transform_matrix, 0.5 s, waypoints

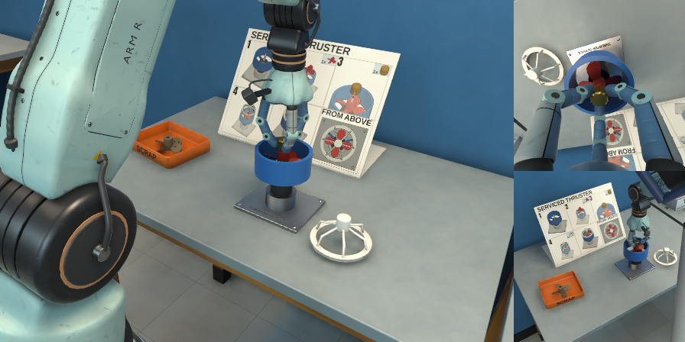R 411 166 151, 1 0 -100, 45 89 1, 19, tips 0 -17 146, 15 10 146, -15 9 146. Base. Camera -88 -391 521, 53 68 -51, 80 -60 2
matrix: -0.892 0.451 0.012 0.411 0.451 0.892 0.004 0.166 -0.009 0.009 -1.000 0.151; gripper: 0.019; thumb: 0.000 -0.017 0.146; index: 0.015 0.010 0.146; middle: -0.015 0.009 0.146
base: 0.000 0.000 0.000

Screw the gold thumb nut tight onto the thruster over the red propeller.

matrix: -0.038 0.999 0.011 0.409 0.999 0.038 0.005 0.166 0.005 0.011 -1.000 0.151; gripper: 0.004; thumb: 0.000 -0.005 0.140; index: -0.001 0.000 0.137; middle: -0.001 -0.001 0.138
